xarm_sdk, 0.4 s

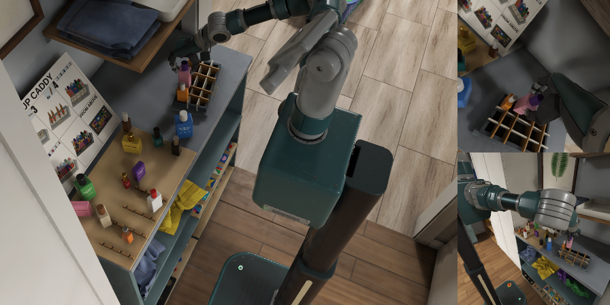R 500 -402 146, 0 1 -100, 99 16 1, 33, tips 15 22 124, 24 70 125, 6 70 126, -10 43 56, -22 42 51. Base. Camera 42 571 1321, 15 -52 -84, -93 -36 6
arm.set_servo_cartesian([500.2, -401.6, 145.5, 179.7, -0.5, 99.4])
arm.set_gripper_position(291)
arm.move_thumb(15.1, 22.0, 124.1)
arm.move_index(24.0, 70.1, 125.4)
arm.move_middle(6.4, 69.7, 125.5)
arm.move_ring(-9.8, 42.9, 55.5)
arm.move_little(-21.7, 41.9, 50.8)
base.move(0.0, 0.0, 0.0)

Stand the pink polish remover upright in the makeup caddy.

arm.set_servo_cartesian([498.5, -396.3, 143.4, 179.6, -0.5, 99.5])
arm.set_gripper_position(161)
arm.move_thumb(15.8, 35.4, 121.3)
arm.move_index(22.7, 64.8, 124.3)
arm.move_middle(5.6, 62.8, 122.7)
arm.move_ring(-9.9, 42.8, 55.7)
arm.move_little(-21.1, 41.1, 51.5)
base.move(0.0, 0.2, 0.0)
